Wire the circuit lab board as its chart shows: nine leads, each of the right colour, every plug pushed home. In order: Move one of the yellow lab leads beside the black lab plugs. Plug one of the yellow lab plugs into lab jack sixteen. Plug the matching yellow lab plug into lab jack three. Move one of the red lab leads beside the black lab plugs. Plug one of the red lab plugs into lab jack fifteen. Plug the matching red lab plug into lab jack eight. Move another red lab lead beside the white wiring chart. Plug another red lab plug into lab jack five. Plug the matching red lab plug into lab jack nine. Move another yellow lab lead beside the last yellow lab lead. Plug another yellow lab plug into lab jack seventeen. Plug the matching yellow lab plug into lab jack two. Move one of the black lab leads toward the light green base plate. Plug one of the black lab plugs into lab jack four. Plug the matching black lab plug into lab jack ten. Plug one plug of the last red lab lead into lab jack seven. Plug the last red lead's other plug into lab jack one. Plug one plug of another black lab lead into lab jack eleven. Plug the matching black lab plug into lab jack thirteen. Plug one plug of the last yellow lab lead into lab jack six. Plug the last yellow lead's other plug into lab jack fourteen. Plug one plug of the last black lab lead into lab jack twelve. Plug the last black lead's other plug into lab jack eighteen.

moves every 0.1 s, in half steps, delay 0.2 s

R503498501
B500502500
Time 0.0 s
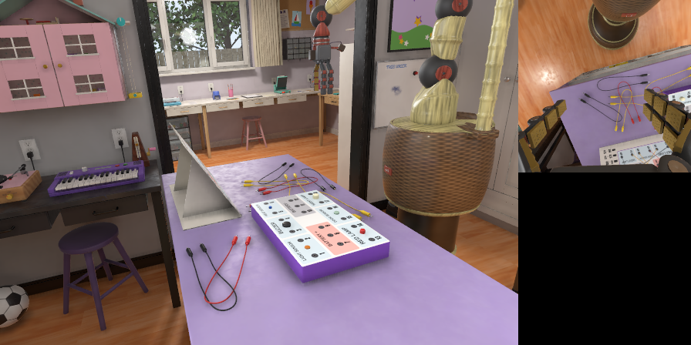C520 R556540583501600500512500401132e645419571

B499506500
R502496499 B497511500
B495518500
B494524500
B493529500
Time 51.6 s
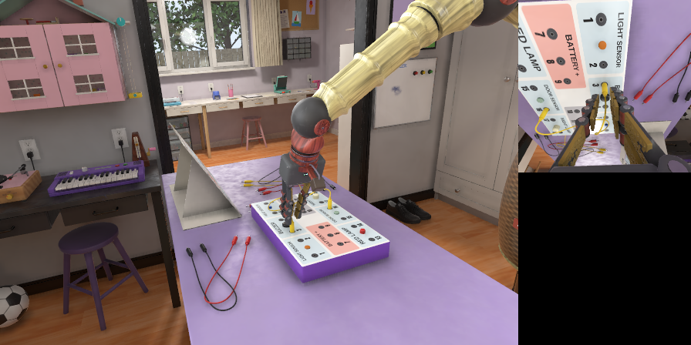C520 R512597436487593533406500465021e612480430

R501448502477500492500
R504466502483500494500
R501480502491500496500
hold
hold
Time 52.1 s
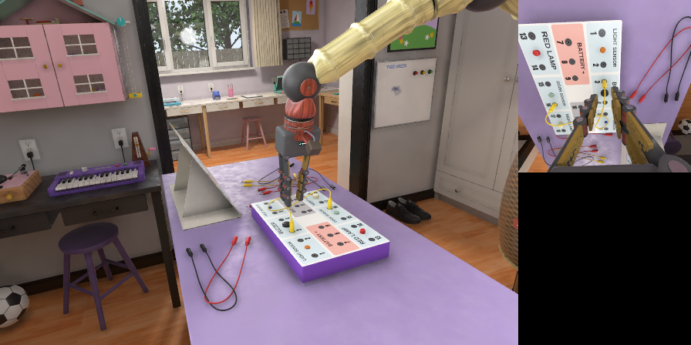C520 R513583435493598517406500465026e614473435

hold
hold
hold
R505496501
hold
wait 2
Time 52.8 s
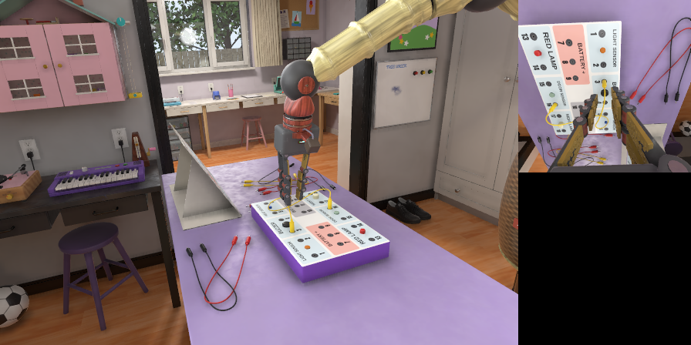C520 R513583435494598516406500465026e614472435

R509496525498484501488
R517496550497464499500
R526494575496444498500
R531494591498432497500
R532496597498426497500
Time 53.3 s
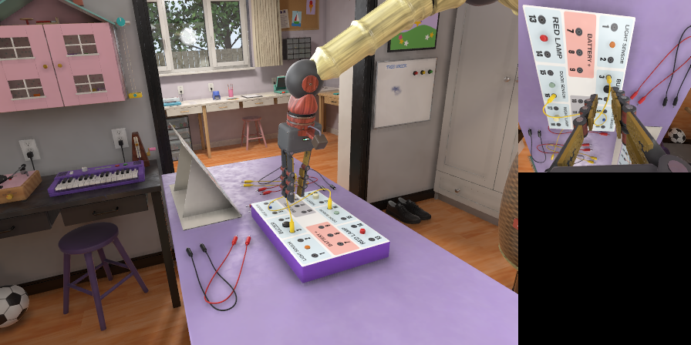C520 R515583441492599514414500449026e616469438

R531498595498426497500
R531498595500426496500
R531498595500424496500
R531496595500424496500
R535496593500424496500
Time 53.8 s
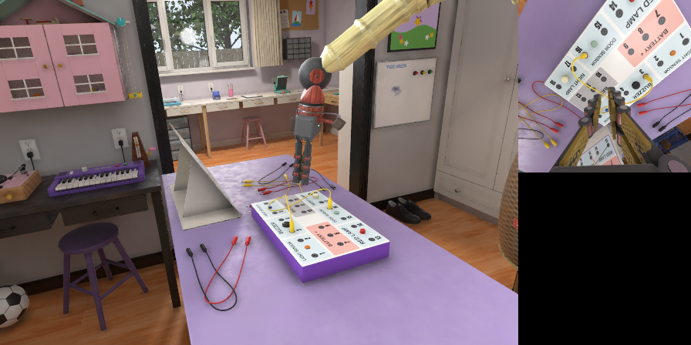C520 R522583464488599505460500409014e622461454

R535496593502426496500
R533496594502426496500
R532496592504424495500
R532496592504424495500
R534498591504424495500
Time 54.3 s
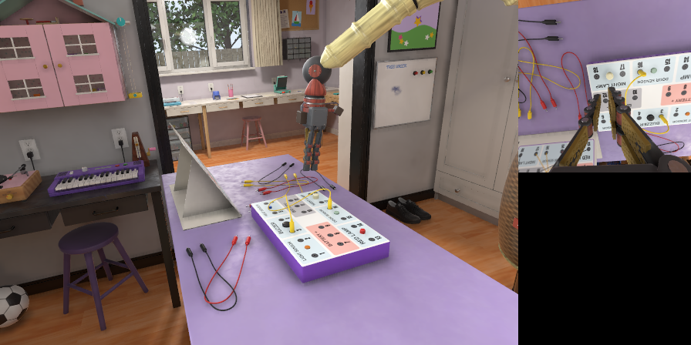C520 R531583492491600496535499406014e625461469

R535496593505426497500
R535496593505426497500
R534496591505424497500
R532496592506424499500
R532498592506426499500
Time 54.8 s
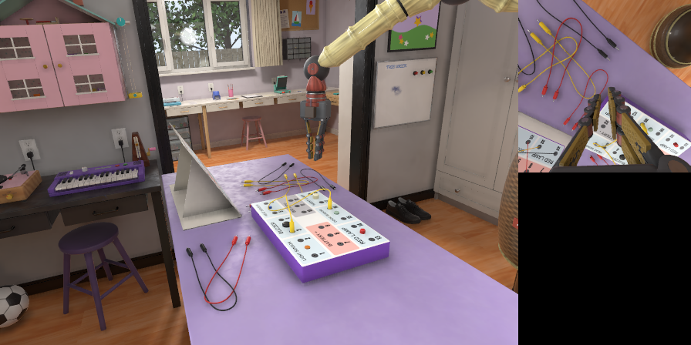C520 R539583517497600495587500451014e626464482

R532496592506426499500
R533500590506426499500
R531514586504430500500
R527532576505438501500
R519558549504458502500
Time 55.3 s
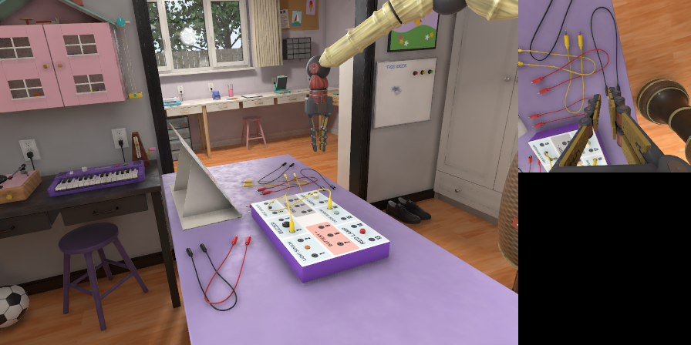C520 R546583540500600498599500511014e628468494

R510572522503480501500
R504566502
R502546496503498501500
R504520495
hold
